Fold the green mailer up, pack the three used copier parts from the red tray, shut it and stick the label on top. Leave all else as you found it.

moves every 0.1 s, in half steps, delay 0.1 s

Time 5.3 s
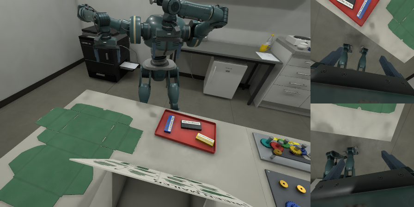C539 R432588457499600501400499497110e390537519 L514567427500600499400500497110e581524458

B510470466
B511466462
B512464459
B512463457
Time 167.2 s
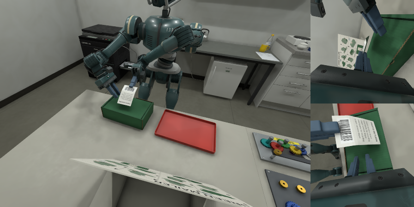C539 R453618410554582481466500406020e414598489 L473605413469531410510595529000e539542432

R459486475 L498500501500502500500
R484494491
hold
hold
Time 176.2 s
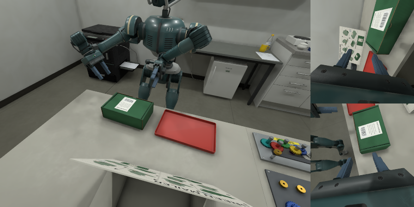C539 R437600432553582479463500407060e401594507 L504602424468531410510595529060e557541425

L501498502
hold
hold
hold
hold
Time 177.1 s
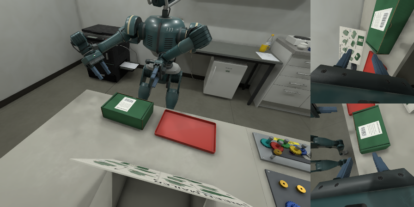C539 R437600432553582479463500407060e401594507 L504602425468531410510595529060e557540425

hold
hold
hold
hold
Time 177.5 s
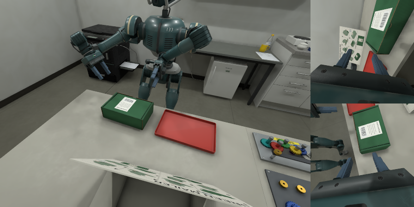C539 R437600432553582479463500407060e401594507 L504602425468531410510595529060e557540425

done
